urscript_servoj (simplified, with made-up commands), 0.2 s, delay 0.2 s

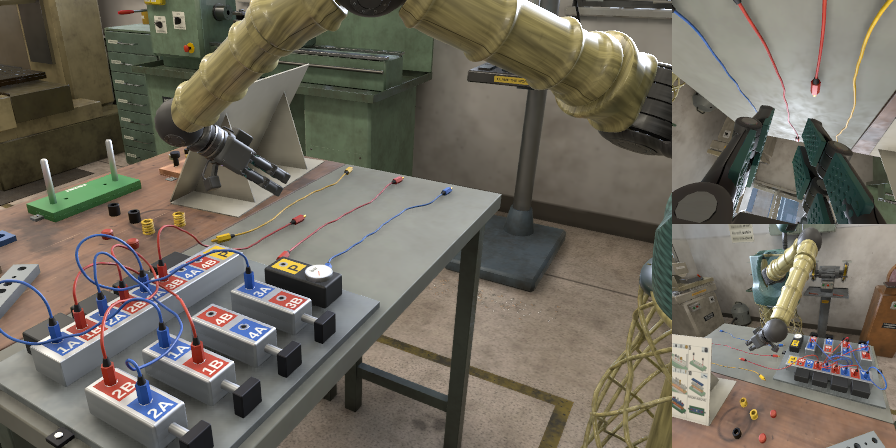R joints 119 17 -55 84 2 -80 -55, 433 -779 133, -77 9 -63, -9 -100 -3, 32. Torso joints 634. Camera 1036 171 548, -57 -71 -42, -77 63 -1
servoj([2.0696, 0.2997, -0.9555, 1.4697, 0.0349, -1.3902, -0.9571])
rq_move(183)
set_torso([0.634])

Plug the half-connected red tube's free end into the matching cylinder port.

servoj([1.9507, 0.2553, -0.9618, 1.5326, -0.1320, -1.2614, -1.0186])
